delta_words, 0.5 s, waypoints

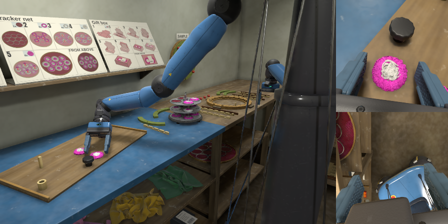R 596 376 1358, 0 100 0, 91 0 -43, 94. L -304 437 887, -1 64 -77, -100 0 2, 73. Base. Camera 1233, 0 30 95, 100 1 0

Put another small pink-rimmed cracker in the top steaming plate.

R right 0 L down 3 near 1 tipaway 0 close 9 B500500500
